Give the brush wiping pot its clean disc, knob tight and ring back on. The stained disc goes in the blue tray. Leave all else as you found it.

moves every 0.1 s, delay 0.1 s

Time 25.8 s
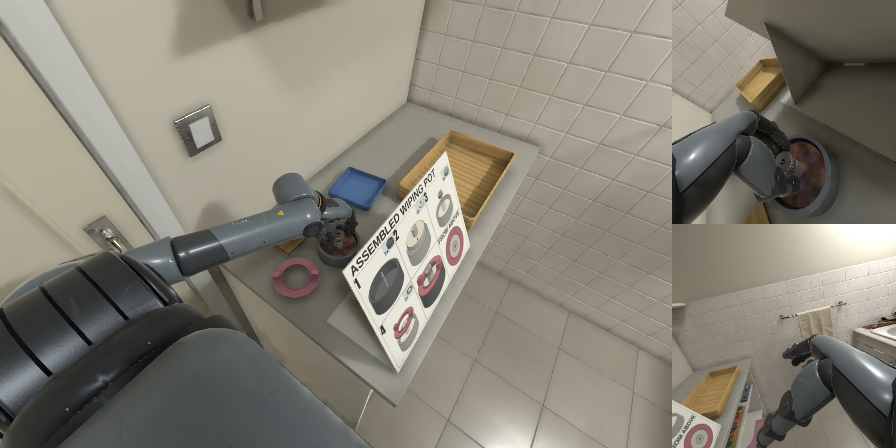C550 R624581270477561575589482542096t517487622i529606623m506607625r482607621e580595151 L502657374500600500414500449042t517482624i526425625m506424625r487459561e412595306 E538549

L499499502500549500500r500500504e518486530
L499498502500549500500
L500498501499550500500
L500499501499549500500
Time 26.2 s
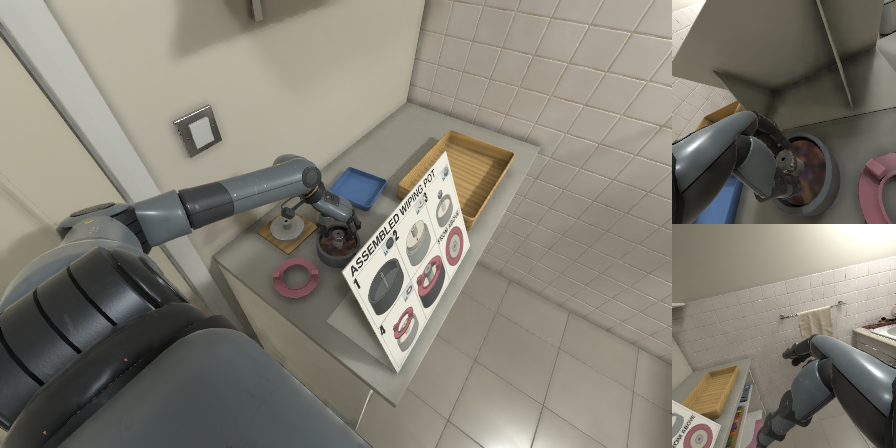C550 R624581270477561575589482542096t517487622i529606623m506607625r482607621e580595151 L501656374500600502402499518043t517483624i526424625m506424625r487460566e418588319 E538549

L501500501499549501500
L501499501500550501500
L501499501500550501500
L500499500500546501500
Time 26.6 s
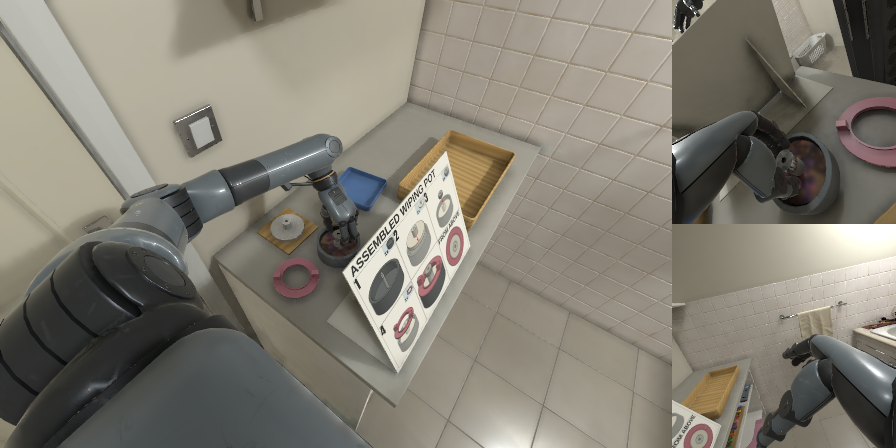C550 R624581270477562575589482542096t517487622i529606623m506607625r482607621e580595151 L501656375501600501439500579043t517483624i526424625m506424625r487460566e435588329 E538549

L500499500500529501500
hold
L499500500500502501500
hold
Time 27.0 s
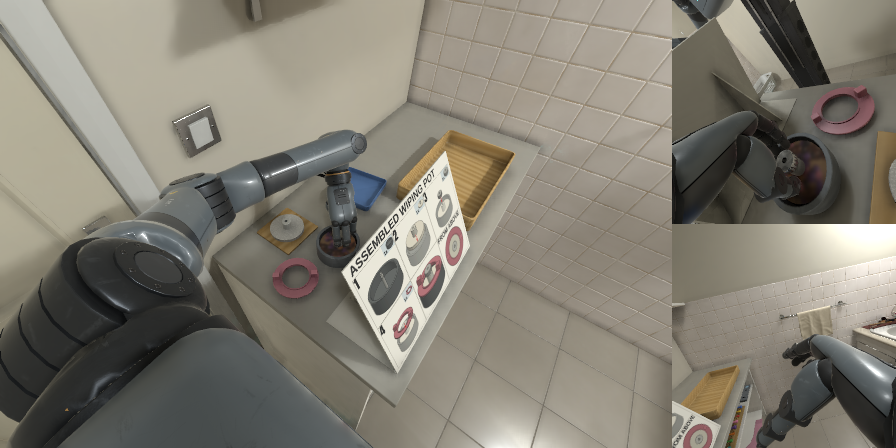C550 R624581270477562575589482542096t517487622i529606623m506607625r482607621e580595151 L501656375501600501478499598043t517483624i526424625m506424625r487460566e445587333 E538549

hold
hold
hold
hold
